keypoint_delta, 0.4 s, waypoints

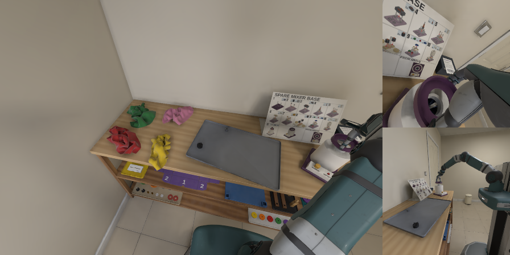R 774 573 466, 0 100 1, 80 -1 60, 96, tips 15 -13 122, 21 106 124, 4 105 125. Base. Camera 780, 0 71 70, 100 0 0

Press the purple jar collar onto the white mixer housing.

R501503500506500503493501494t498520503i499481504m500485501 B500500500
